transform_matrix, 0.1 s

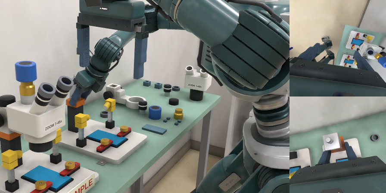R 531 -50 109, 50 -18 -85, -34 -94 0, 43. L 329 366 351, 1 0 -100, 94 -35 1, 110. Base. Camera 175 1018 541, 12 -93 -35, -99 -15 4
right matrix: 0.796 -0.344 0.498 0.531 -0.292 -0.939 -0.182 -0.050 0.530 -0.001 -0.848 0.109; gripper: 0.043
left matrix: 0.350 0.937 0.007 0.329 0.937 -0.350 -0.005 0.366 -0.002 0.008 -1.000 0.351; gripper: 0.110
base: 0.000 0.000 0.000

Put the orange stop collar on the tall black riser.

right matrix: 0.796 -0.344 0.498 0.531 -0.292 -0.939 -0.182 -0.050 0.530 -0.001 -0.848 0.107; gripper: 0.054
